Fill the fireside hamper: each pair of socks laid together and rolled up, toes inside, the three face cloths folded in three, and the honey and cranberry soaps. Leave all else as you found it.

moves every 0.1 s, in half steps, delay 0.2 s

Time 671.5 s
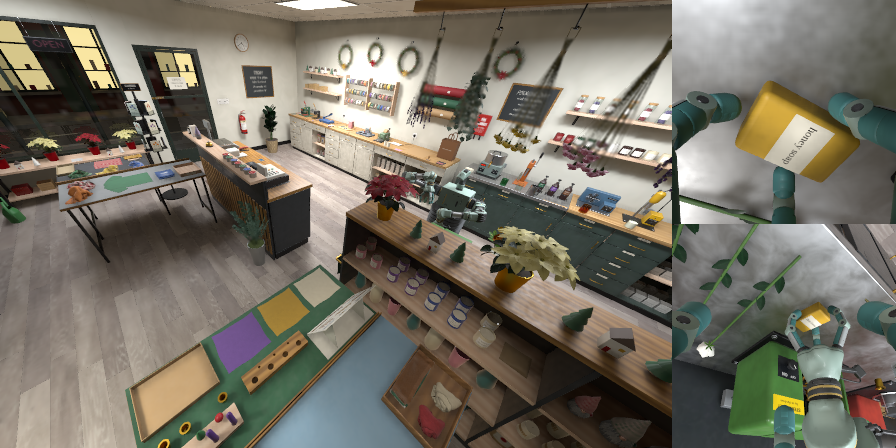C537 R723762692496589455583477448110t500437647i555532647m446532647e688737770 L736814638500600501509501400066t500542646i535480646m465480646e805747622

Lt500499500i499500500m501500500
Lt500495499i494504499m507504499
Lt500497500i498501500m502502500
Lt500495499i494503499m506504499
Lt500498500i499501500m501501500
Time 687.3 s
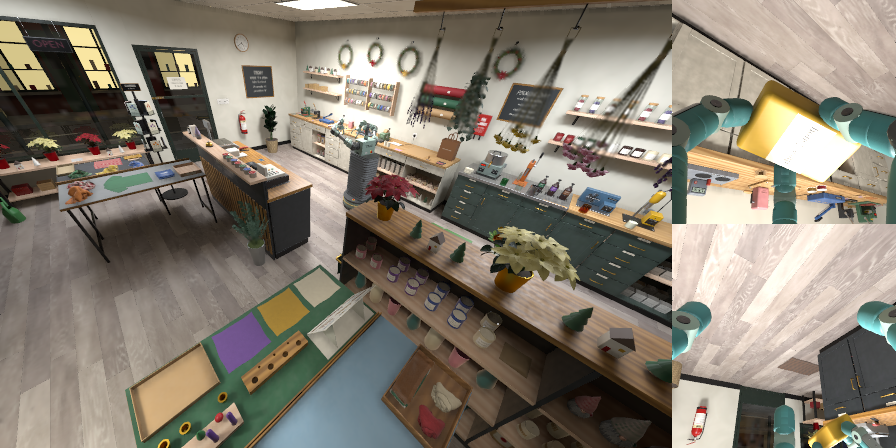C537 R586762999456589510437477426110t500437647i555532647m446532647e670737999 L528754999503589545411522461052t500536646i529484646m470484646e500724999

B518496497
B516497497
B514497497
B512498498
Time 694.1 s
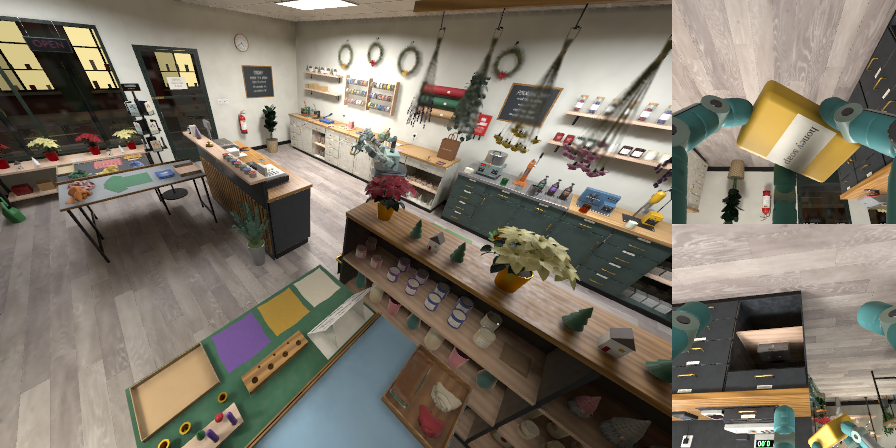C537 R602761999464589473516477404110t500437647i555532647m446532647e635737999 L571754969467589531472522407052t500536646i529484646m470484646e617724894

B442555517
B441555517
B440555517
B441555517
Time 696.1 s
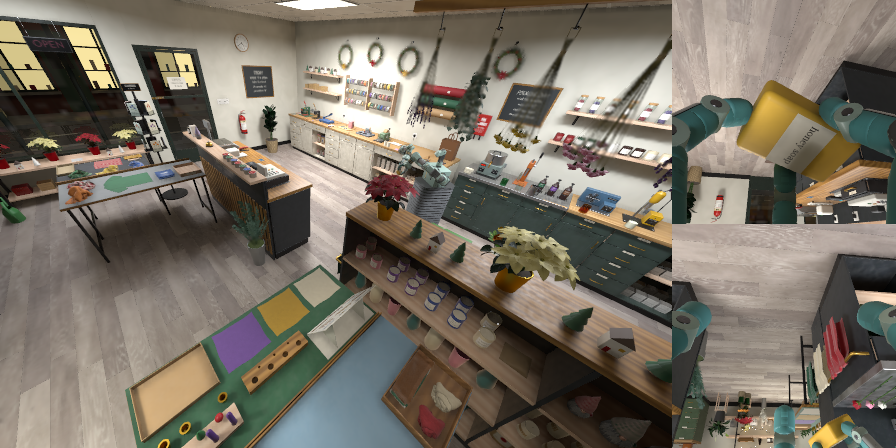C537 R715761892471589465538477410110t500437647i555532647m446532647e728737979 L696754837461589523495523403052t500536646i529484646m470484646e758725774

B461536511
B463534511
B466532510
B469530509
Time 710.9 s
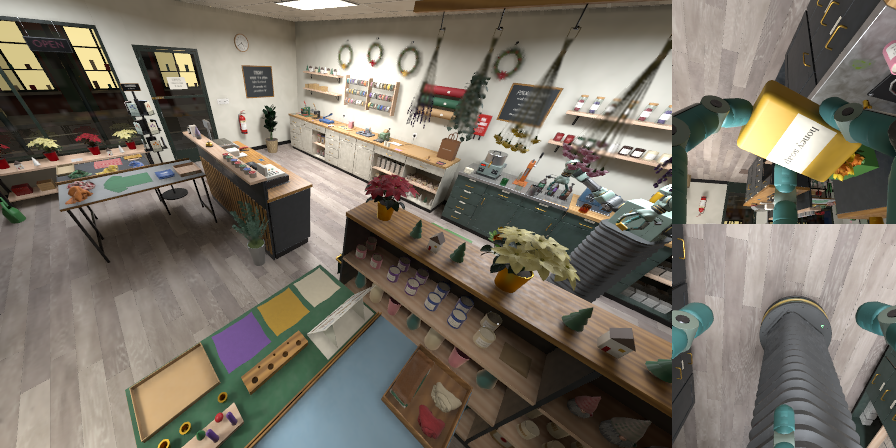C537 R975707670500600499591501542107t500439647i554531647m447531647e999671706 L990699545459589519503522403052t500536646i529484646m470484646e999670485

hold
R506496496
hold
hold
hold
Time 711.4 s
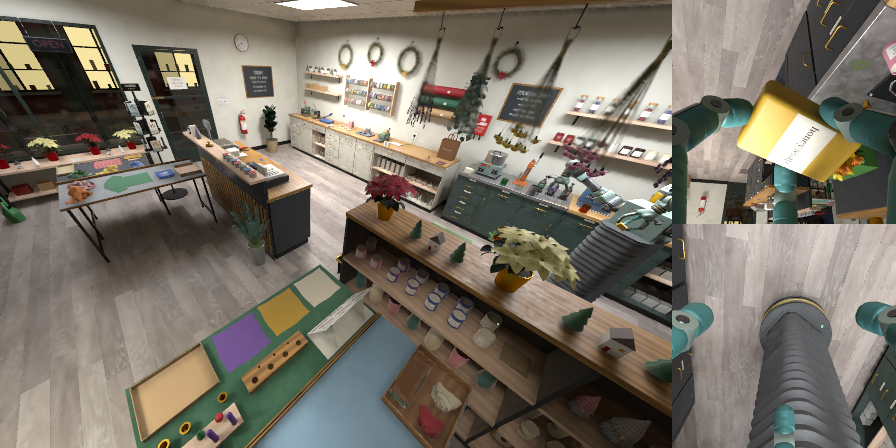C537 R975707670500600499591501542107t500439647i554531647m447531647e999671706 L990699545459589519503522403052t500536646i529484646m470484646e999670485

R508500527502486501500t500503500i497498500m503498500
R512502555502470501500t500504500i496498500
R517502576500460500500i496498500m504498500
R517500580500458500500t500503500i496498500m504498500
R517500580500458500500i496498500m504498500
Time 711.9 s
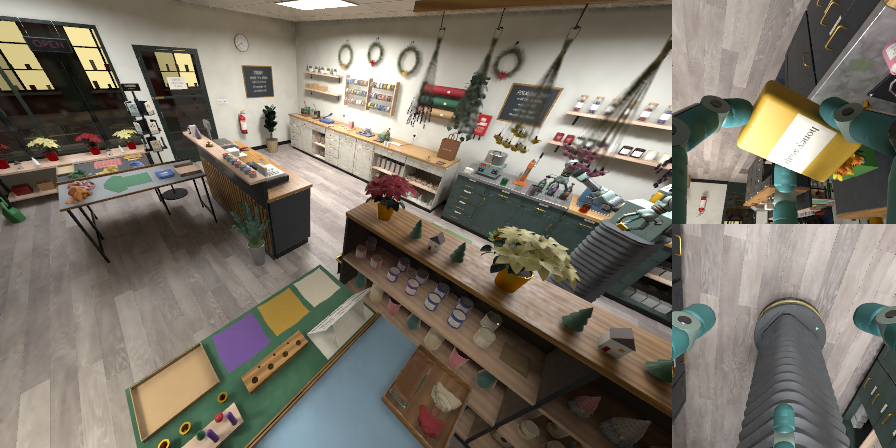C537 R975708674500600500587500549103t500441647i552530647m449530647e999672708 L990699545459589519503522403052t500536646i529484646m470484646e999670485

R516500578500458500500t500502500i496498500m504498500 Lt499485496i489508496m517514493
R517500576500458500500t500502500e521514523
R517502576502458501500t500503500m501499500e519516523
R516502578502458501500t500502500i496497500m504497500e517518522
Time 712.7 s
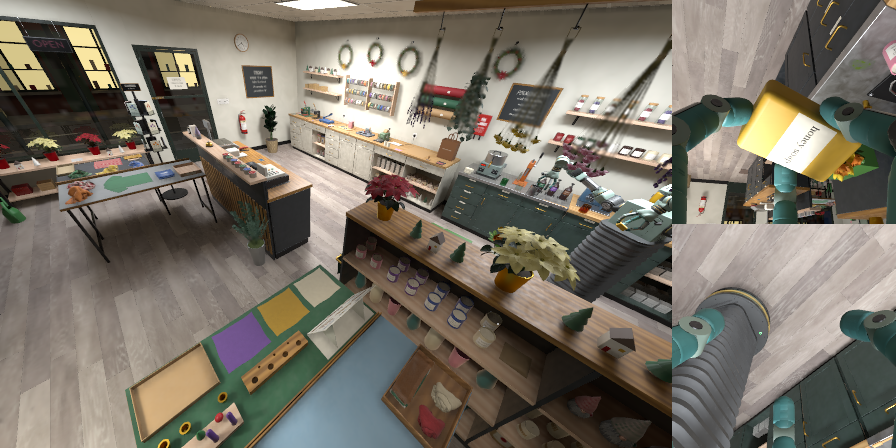C537 R980709703500600500550500586084t500448647i542524647m458524647e999676719 L990699545459589519503522403052t500537646i529485646m470484646e999670485

R517500576502458501500
R517500576502458501500
R517500576500458500500e507504505
R518502578502458501500
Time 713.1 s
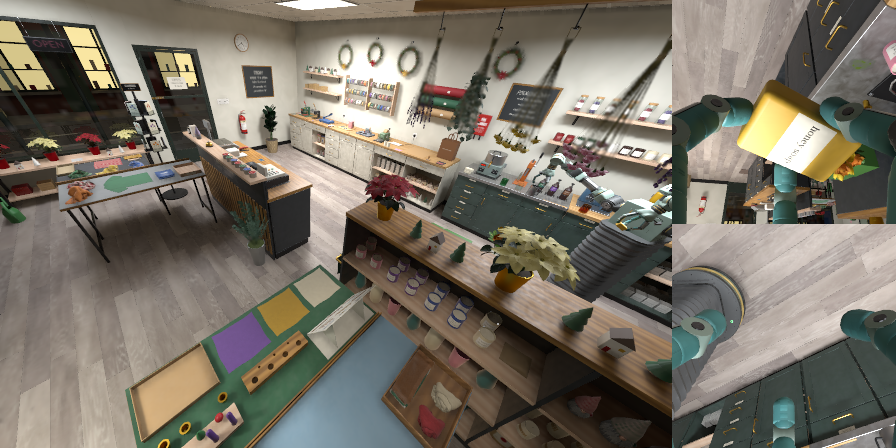C537 R983710718500600500526500596088t500447647i545526646m455526647e999678722 L990699545459589519503522403052t500537646i529485646m470484646e999670485

R516502573502460501500
R512500550502472501500
hold
hold
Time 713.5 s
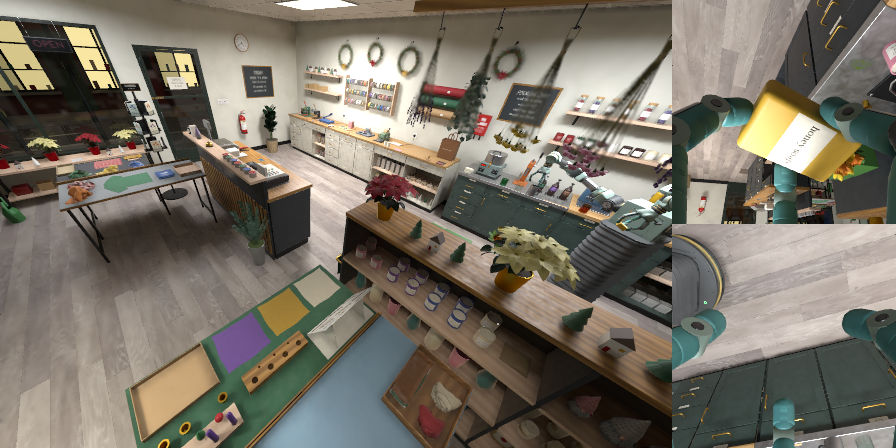C537 R985711732500600500501500600089t500447647i546526646m454526647e999679724 L990699545459589519503522403052t500537646i529485646m470484646e999670485

hold
hold
R505496498
hold
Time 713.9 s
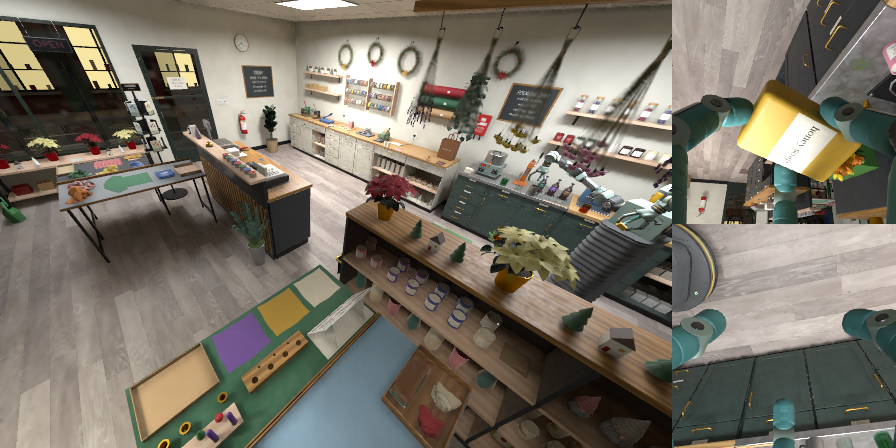C537 R986711735500600500495500600089t500447647i546526646m454526647e999678724 L990699545459589519503522403052t500537646i529485646m470484646e999670485

B500497503
B501494506
B501490509
B501488511
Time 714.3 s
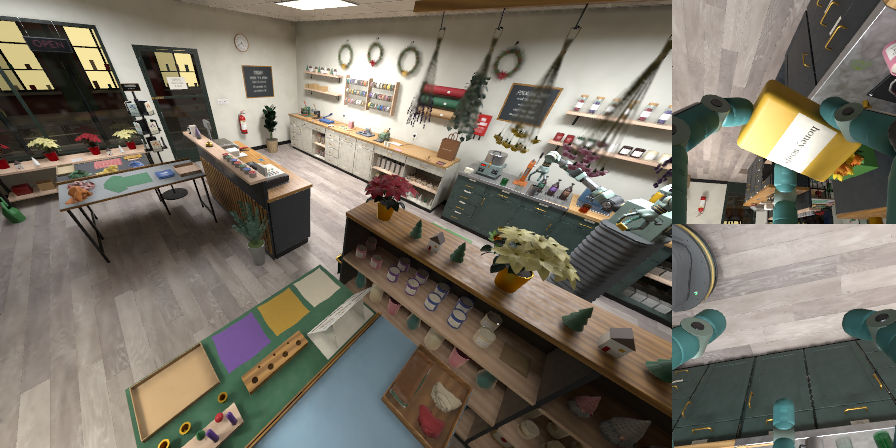C537 R985711735500600500494500600089t500447647i546526646m454526647e999678724 L990699544459589519503523403052t500537646i529485646m470484646e999670485

B501484514
B502481517
B502477520
B503475523
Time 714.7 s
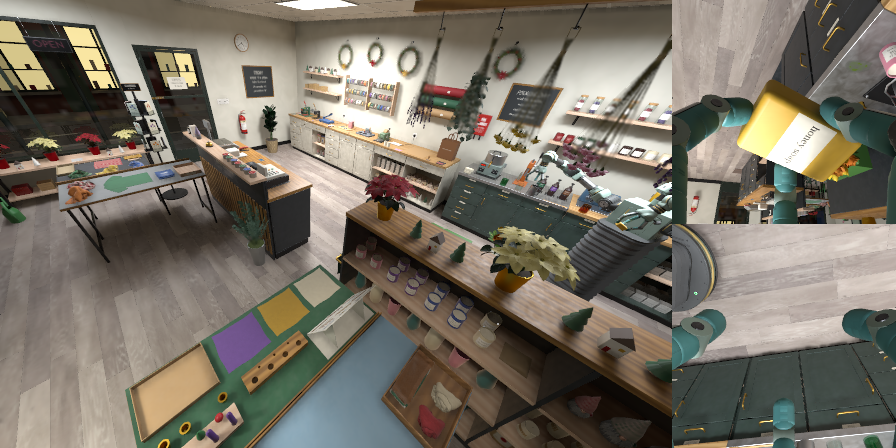C537 R978711736500600500491500600089t500447647i546526646m454526647e999678726 L990699546458589518507522403052t500537646i529485646m470484646e999670488

B503472526
B503469529
Lt499484495i489507496m516514493 B503466532
B504463534
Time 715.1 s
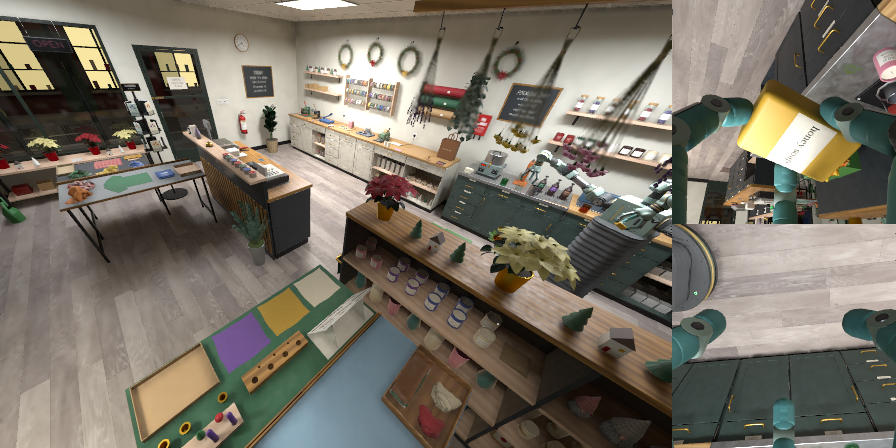C537 R965711736500600500484500599089t500447647i546526646m454526647e999678731 L990699547457589515513522403052t500537646i529485646m470484646e999670495

B505461536
B505458539
B505455541
B506453544
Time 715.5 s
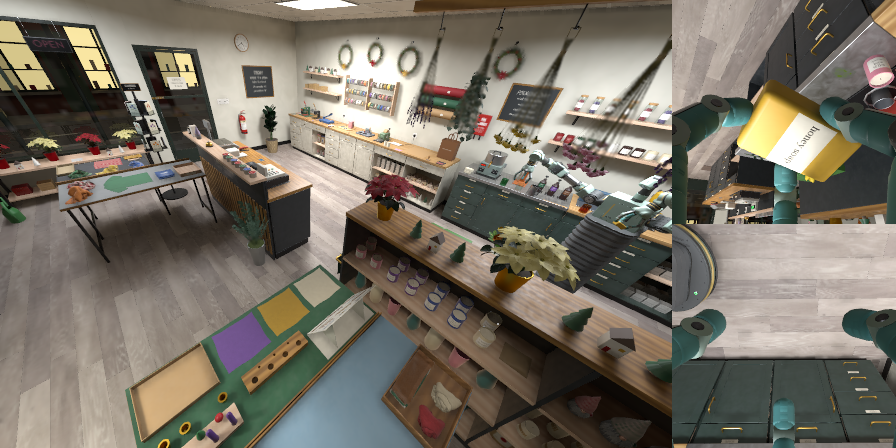C537 R947711735500600500474500597089t500447647i546526646m454526647e999678737 L990699550456589511523522405053t500536646i529485646m470484646e999670505

B506451546
B507449548
B507446549
B507444551
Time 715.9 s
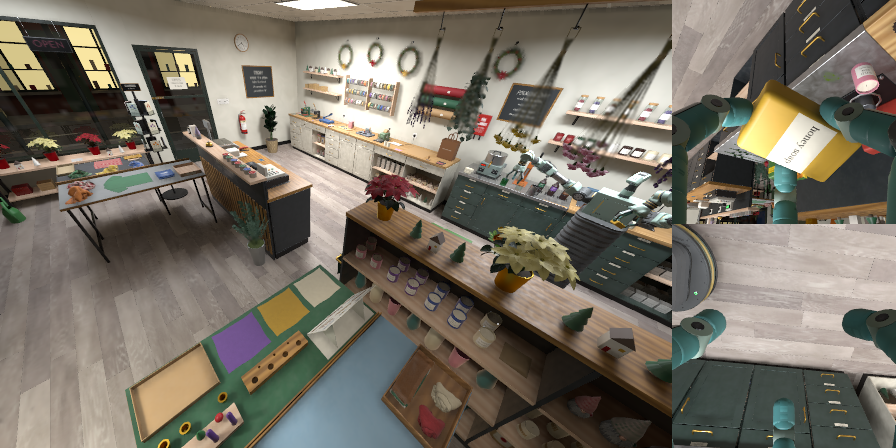C537 R923711731500600500462500593089t500447647i546526646m454526647e991678741 L989699553455589505535522409053t500536646i529485646m470484646e999670518

B507442553
B507441555
B508440556
B508438557
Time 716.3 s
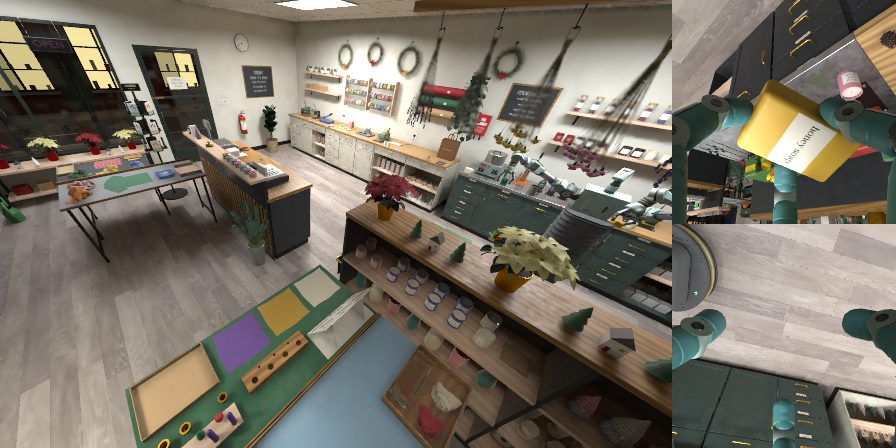C537 R899711724500600500451500587089t500447647i546526646m454526647e963678743 L988699556455589499546522414053t500536646i529485646m470484646e999670534

B509437558
B509436560
B509435561
B509433561
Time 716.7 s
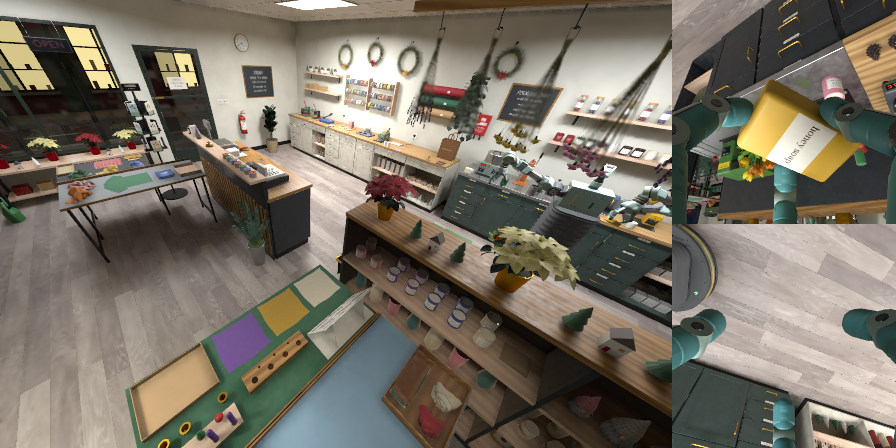C537 R868711709500600500436500577089t500447647i546526646m454526647e931678740 L986699560456589491561522424053t500536646i529485646m470484646e999670552

B509433562
B509433562
B509433563
B510432563
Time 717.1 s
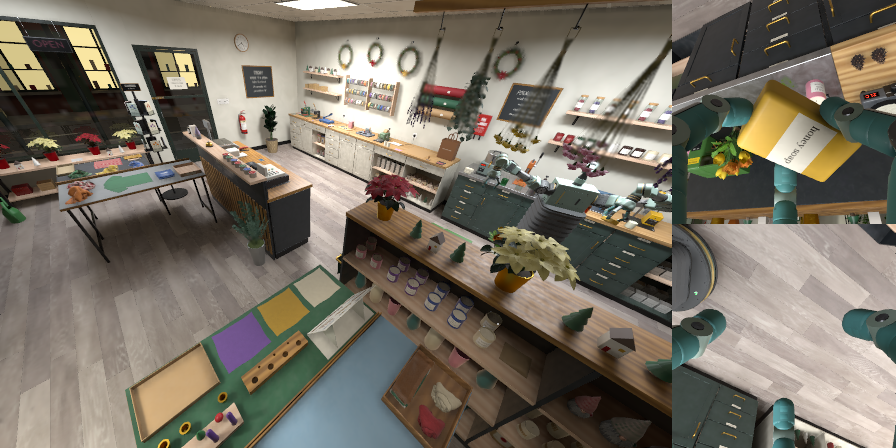C537 R841711690500600500423500564089t500447647i546526646m454526647e898678731 L983699563458589483573522436053t500536646i529485646m470484646e999670572

B510432563
B509432563
B509433562
B509433562
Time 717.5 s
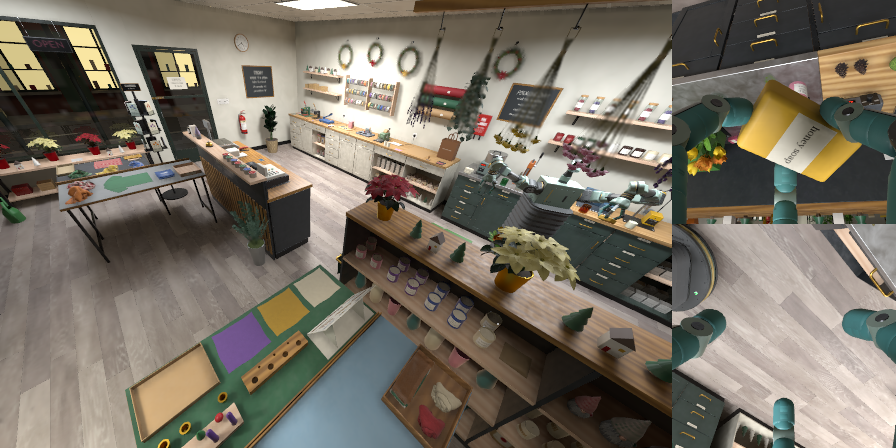C537 R817711665500600500413500549089t500447647i546526646m454526647e866678715 L980699566462589476584522450053t500536646i529485646m470484646e999670591

B509433561
B509434561
B509435560
B509436559
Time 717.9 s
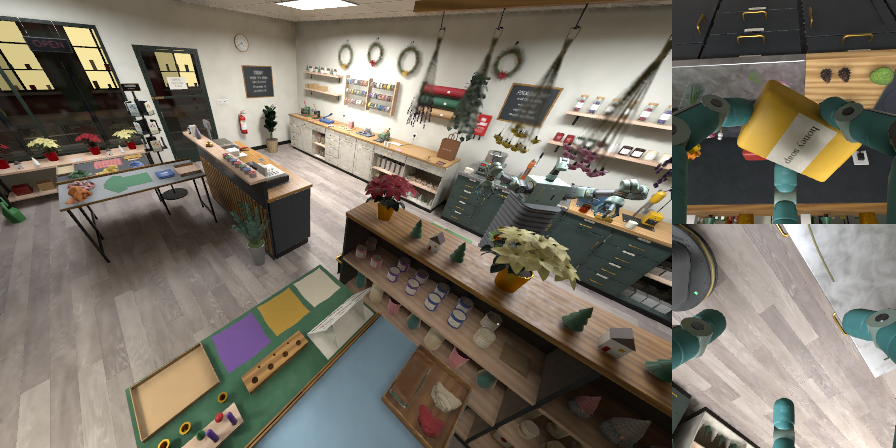C537 R799711637500600500406500533089t500447647i546526646m454526647e837678695 L976699569467589469591522466053t500536646i529485646m470484646e999670609

B508437558
B508439557
B508441556
B508442554
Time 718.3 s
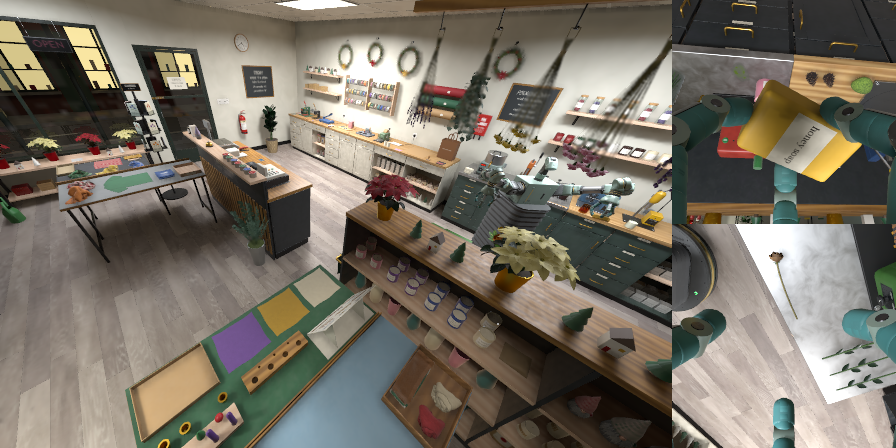C537 R786711607500600500401500517089t500447647i546526646m454526647e814678671 L972699570472589464596522481053t500536646i529485646m470484646e999670624

B507443552
R503496503 B507445550
B507447549
B506450547
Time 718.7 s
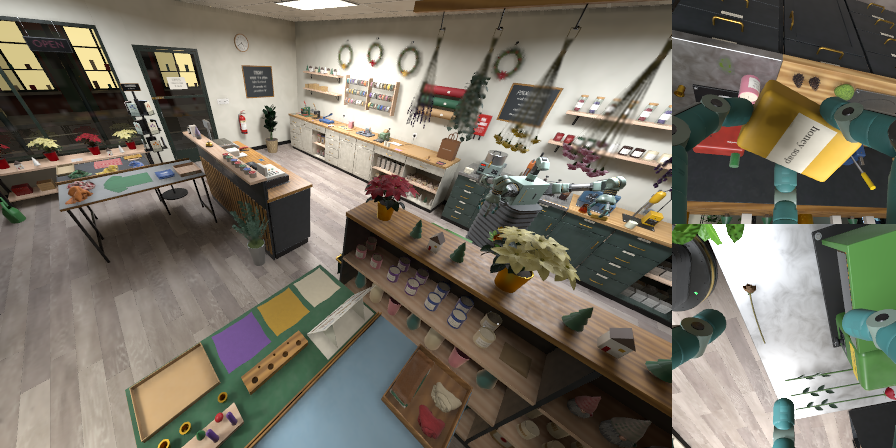C537 R779711579500600500400500501089t500447647i546526646m454526647e796678646 L969699571478589460597522496053t500536646i529485646m470484646e999670636

B506452545
B506454542
B505456540
B504459538
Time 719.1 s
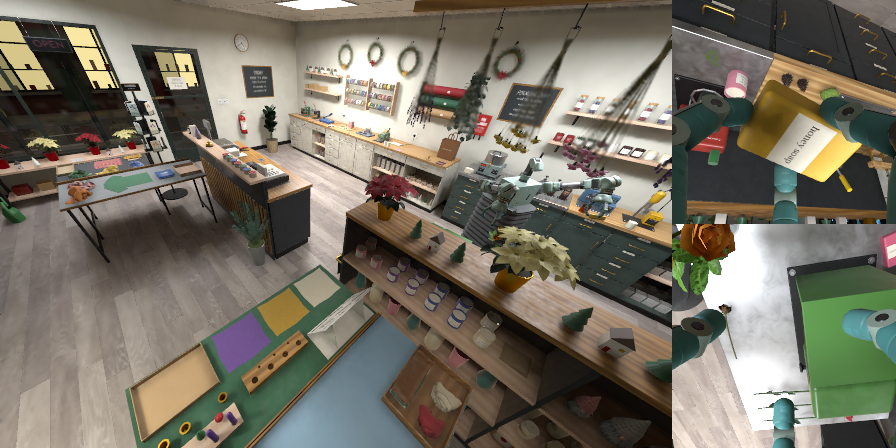C537 R776711554500600500401500488089t500447647i546526646m454526647e785678622 L965699571483589458597522509053t500536646i529485646m470484646e999670644

B504462536
B504465533
B504468530
B503470527
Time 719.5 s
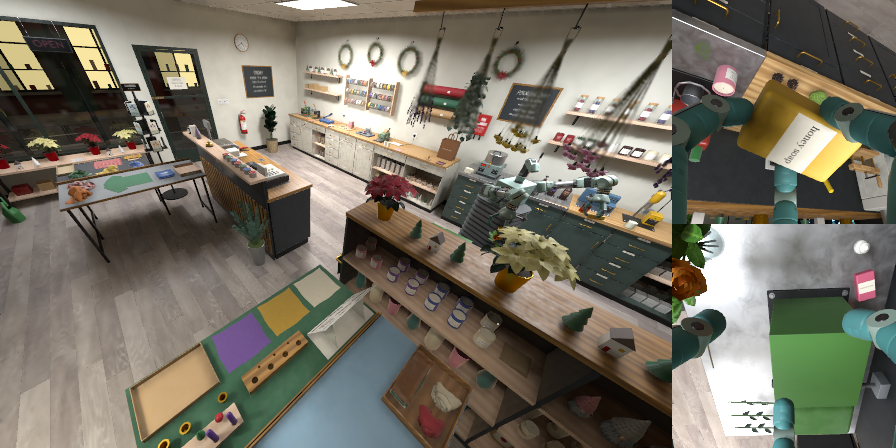C537 R776711534500600500403500478089t500447647i546526646m454526647e777678602 L963699571488589456595522520053t500536646i529485646m470484646e999670650

B503473525
B502476522
B502480519
B502483516
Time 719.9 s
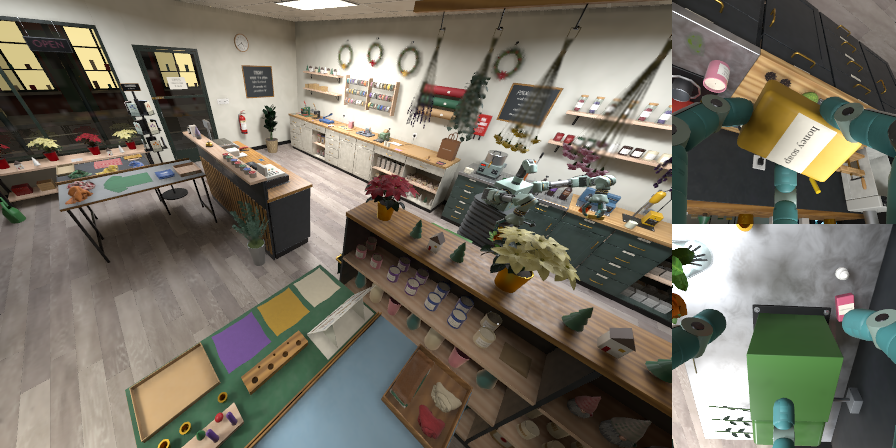C537 R778711519500600500405500470089t500447647i546526646m454526647e773678587 L961699570491589456594522527053t500536646i529485646m470484646e999670654

B502486513
B501488510
B500492507
B500496504
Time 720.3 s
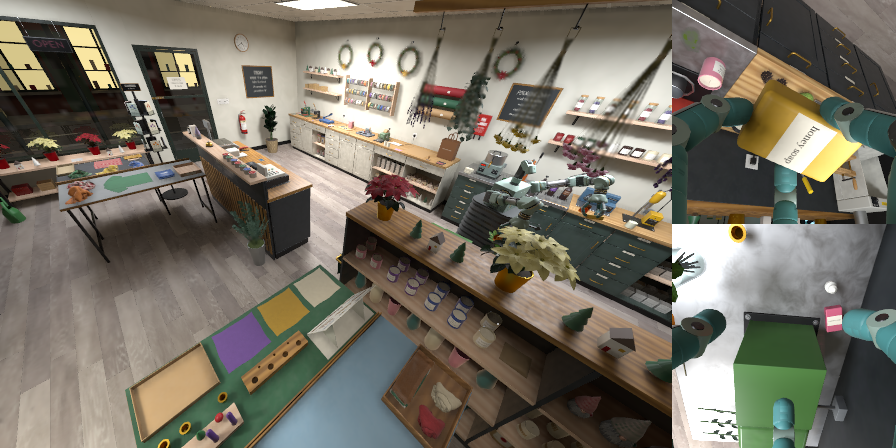C537 R779711511500600500406500466089t500447647i546526646m454526647e772678577 L960699570493589455592522531053t500536646i529485646m470484646e998670655

hold
hold
hold
hold
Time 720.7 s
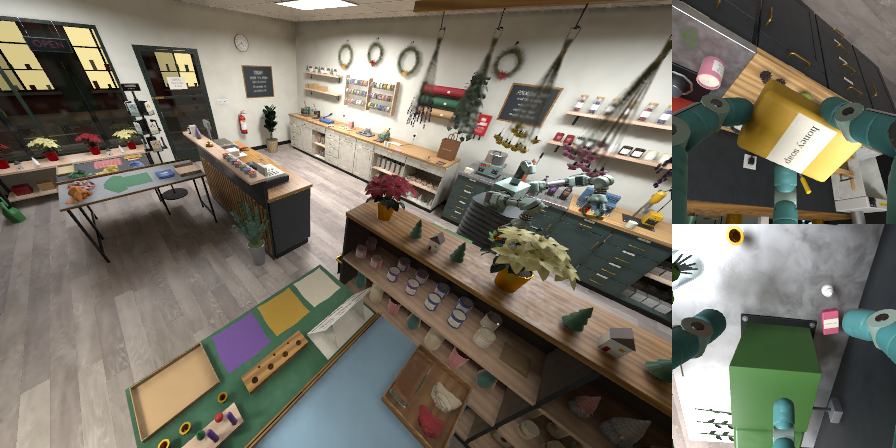C537 R779711509500600500406500465089t500447647i546526646m454526647e771678575 L960699570494589455592522532053t500536646i529485646m470484646e996670656

hold
hold
B502494500
B506482500
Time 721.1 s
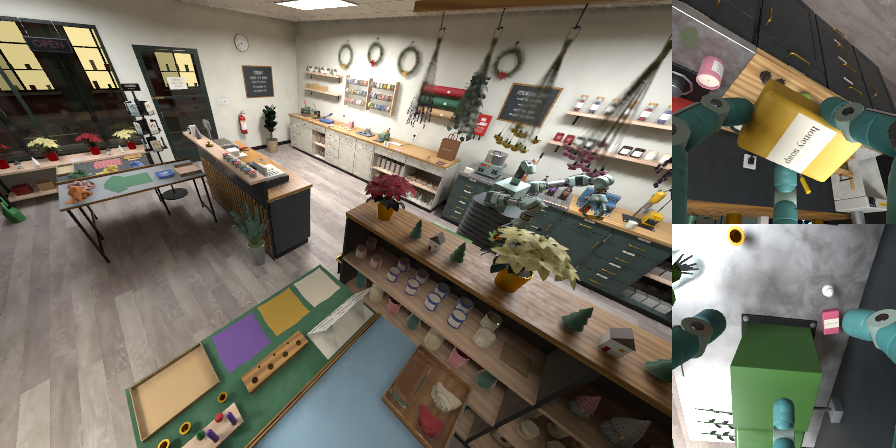C537 R780711509500600500406500465089t500447647i546526646m454526647e771678575 L960699570494589455592522532053t500536646i529485646m470484646e996670655

B509470500
B511466500
B509471500
B506483500
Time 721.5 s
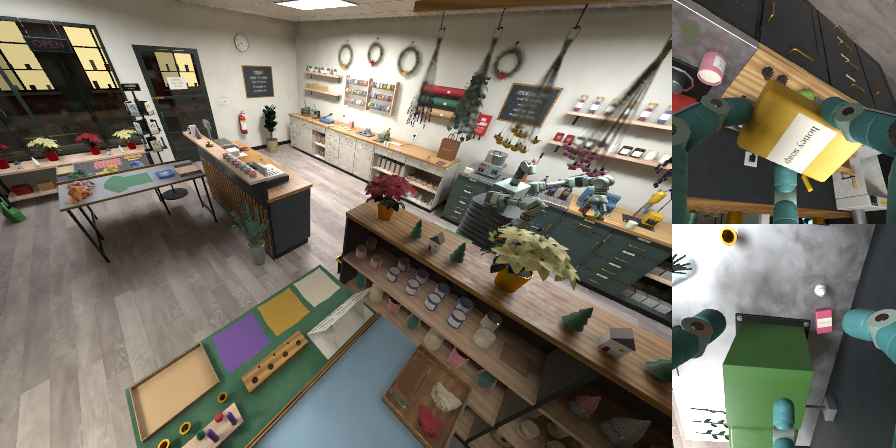C537 R776710504499600499406499465089t500447647i546526646m454526647e767678570 L956699566493589455592523532053t500537646i529485646m470484646e992670650

hold
hold
hold
hold
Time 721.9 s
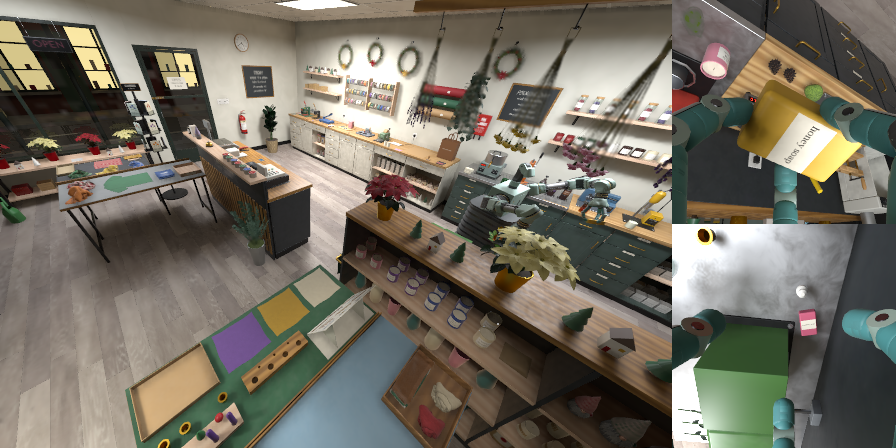C537 R768713495500600501406501465089t500447647i546526646m454526647e761678563 L948700556494590456592521532053t500536646i529485646m470484646e986670644

L490498492
hold
hold
hold
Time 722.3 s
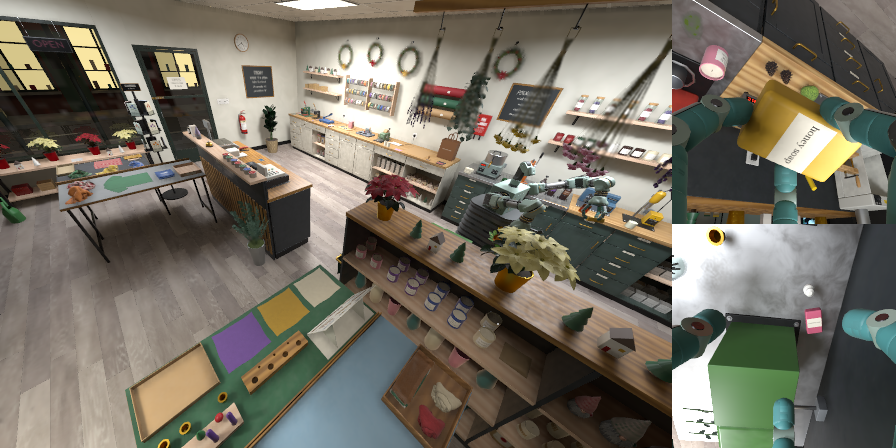C537 R772710500499600499406499465089t500447647i546526646m454526647e762678564 L952699561493589455592523532053t500536646i529485646m470484646e987670645

hold
hold
hold
R485530509501498503500i499500500m501500500 L500498504
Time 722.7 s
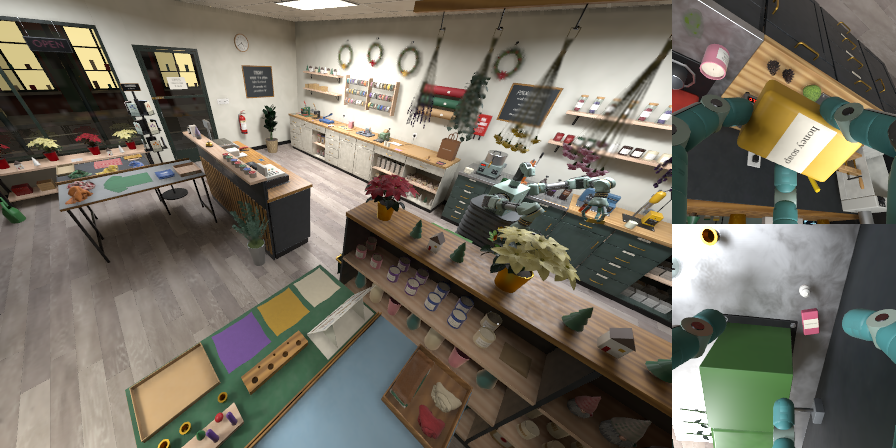C537 R769712497500600500406500465089t500447647i546526646m454526647e762678563 L950699558494589455592522532053t500536646i529485646m470484646e986670644

R465566505502496505500t500509499i489494499m511494499e476556495
R450594506504494506500t500503500i497498500m503498500e467578497
R451592508504492506500t500509499i489494499m511494499e469576502
R454588512504492506500t500499501i502501501m498501501e473574502
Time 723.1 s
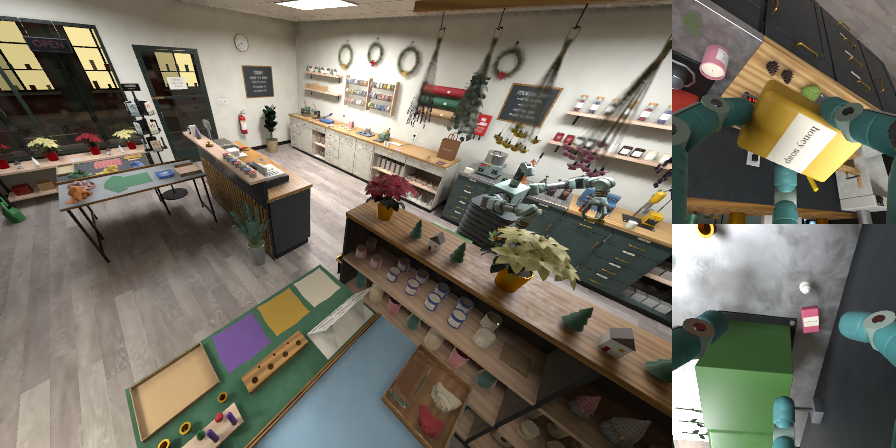C537 R767718499498600501407498464079t500452646i541524646m459524646e760682564 L951699559494589455592523532053t500536646i529485646m470484646e986670644

R457584515503492508500e478572502
R459584516503494508500e481568505
R456586517503494508500t500501500i499499500m501499500e483562506
R454588514503494508500t500506499i492495499m508495499
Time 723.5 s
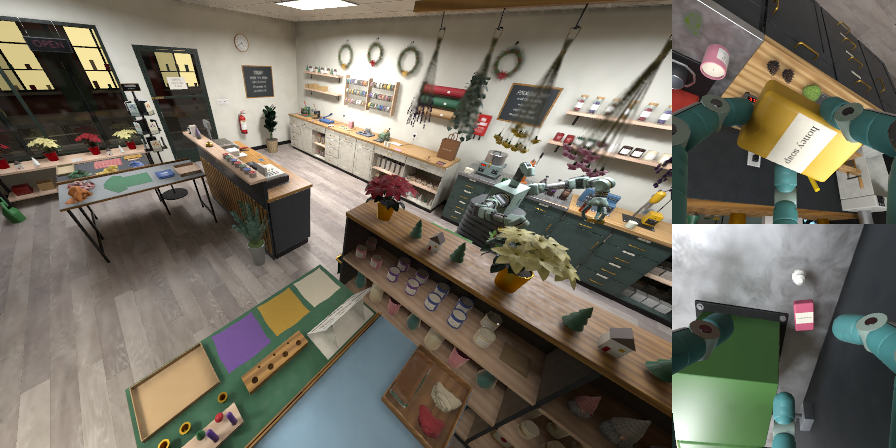C537 R758735499494600503409496459078t500452647i540524647m460523647e754697565 L950699559494589455592522532053t500536646i529485646m470484646e986670644

R451588510505494509500t500503500i498499500m502499500
R449590508505496509500t500506499i493496499m507496499
R449588508505496509500t500499500i503502500m497502500
R451588510503496508500
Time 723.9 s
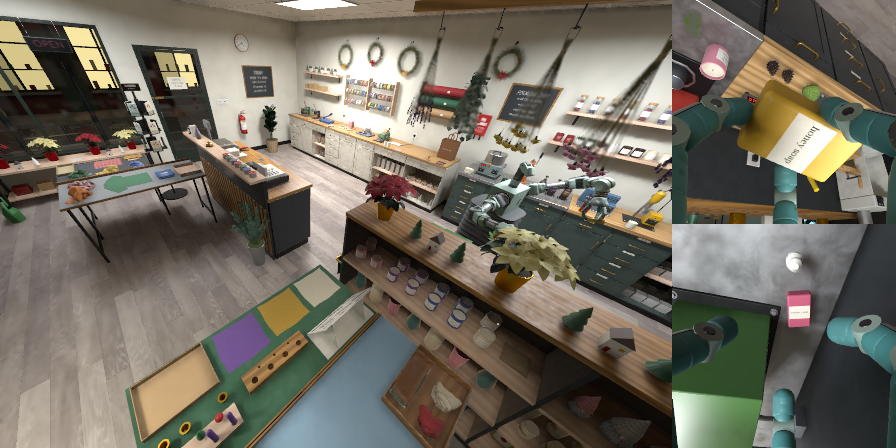C537 R750752501488599506411492455070t500456647i537521647m463521647e751707567 L951699559494589455592522532053t500536646i529485646m470484646e987670644

R451586510503496508500
R451588510503496508500
R453582509503496508500
R469554507
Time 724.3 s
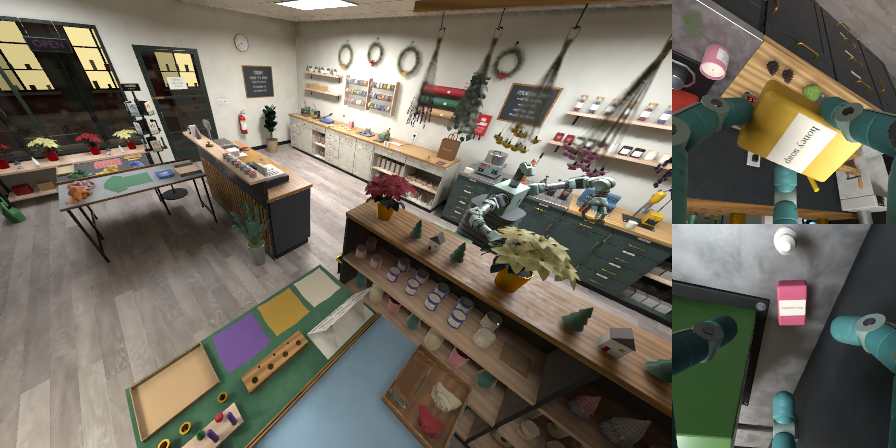C537 R740769502483598509412489453073t500455646i539522646m461522647e749712568 L950699559494589455592522532053t500536646i529485646m470484646e987670644

R485522505
R498500504499500502500
hold
hold
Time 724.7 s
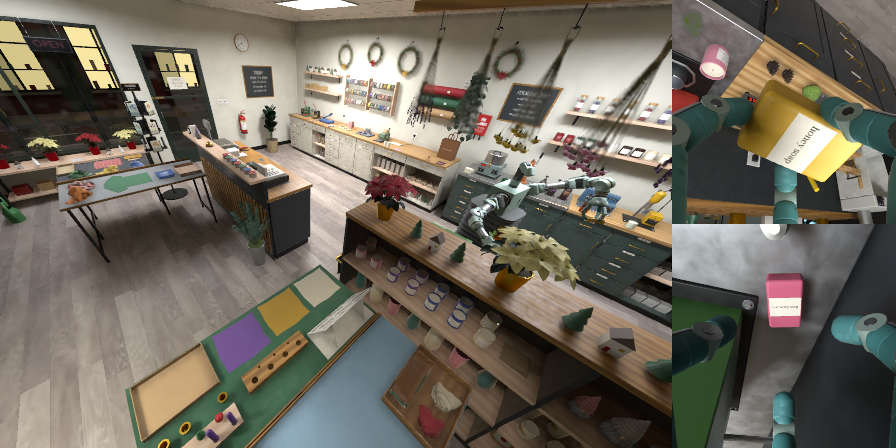C537 R735779502481598510413488452074t500455646i539523646m461523647e750712567 L950699559494589455592522532053t500536646i529485646m470484646e987670644

R492518510t500501500i499499500m501499500
R482542512498498499500t500504499i495497499m505497499
R474562517t500501500i499500500m501500500
R472562515499500497500i500500501m500500501
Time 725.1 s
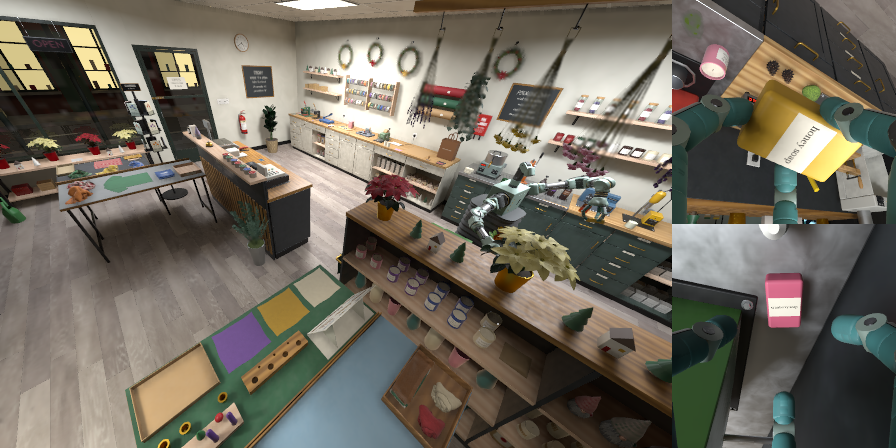C537 R734781503480597510413487452073t500456646i539522646m461522647e750712567 L951699559494589455592522532053t500536646i529485646m470484646e987670644

R472562517499500497500i501501501m499501501
R474560515e512512486 Le498500495
R476560516e514516486
R477560514498498499500e519520480
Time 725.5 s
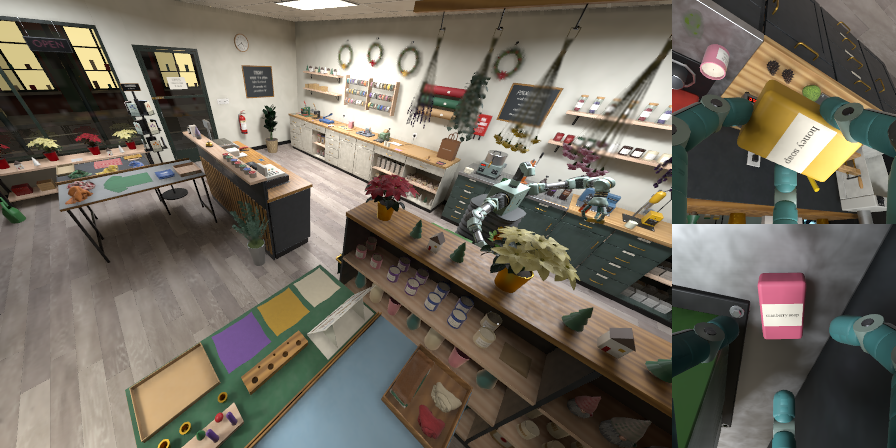C537 R729793505481598510413488451071t500457646i538522647m462522647e751714566 L950699559494589455592522532053t500536646i529485646m470484646e986670644

R481544514
hold
hold
hold
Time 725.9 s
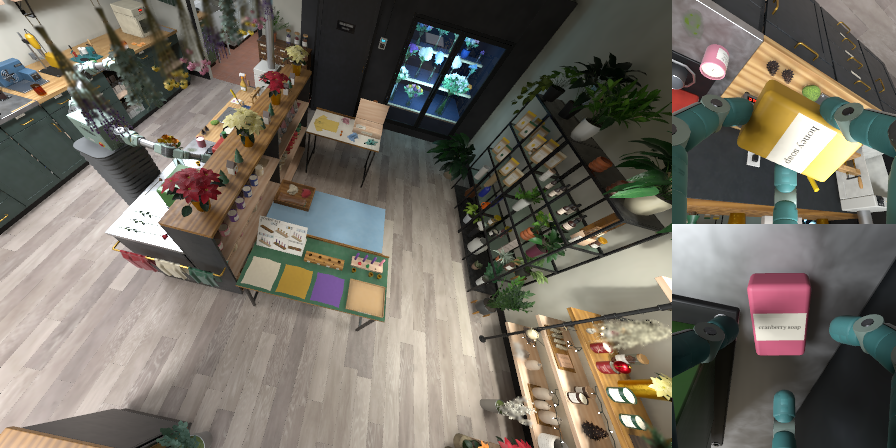C555 R284931627503598479590488457071t500456646i538522647m462522647e221844616 L112827782540589521421522557053t500536646i529485646m470484646e022798763

hold
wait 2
R497494499
hold
hold
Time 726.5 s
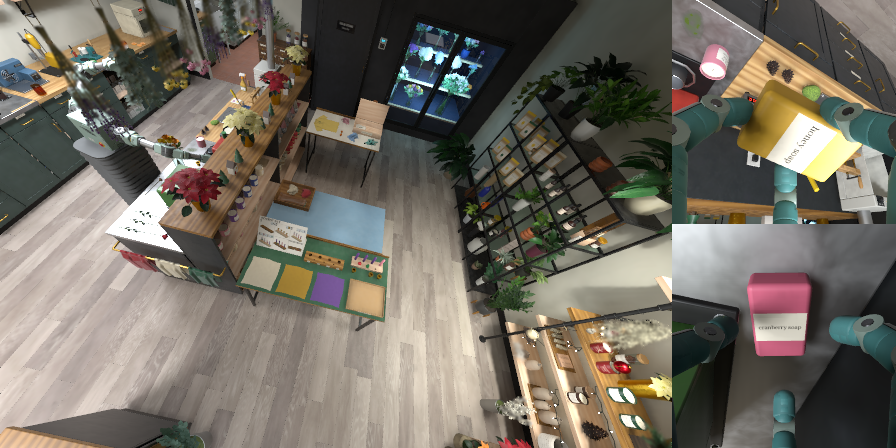C555 R284931626503598479590488458071t500456646i538522647m462522647e221844616 L112827782540589521421522557053t500536646i529485646m470484646e022798763

hold
R496496498
R496500498
R496506498
R496508498
R495510496
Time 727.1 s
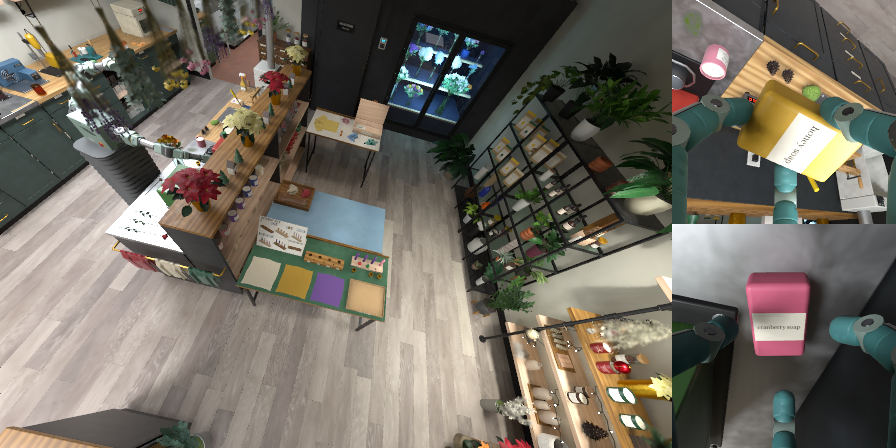C555 R284931626503598479590488458071t500456646i538522647m462522647e221844616 L112827782540589521421522557053t500536646i529485646m470484646e022798763

R497508495
R497508495
R497508495
R496510498
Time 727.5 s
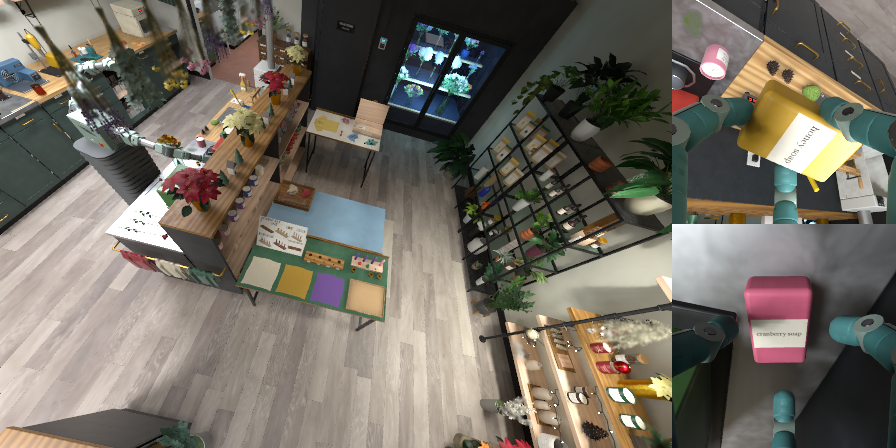C555 R284933626503598479590488458071t500456646i538522647m462522647e221845617 L112827782540589521421522557053t500536646i529485646m470484646e022798763

R496510498
R496510498
R495508496500502500500
R495508496
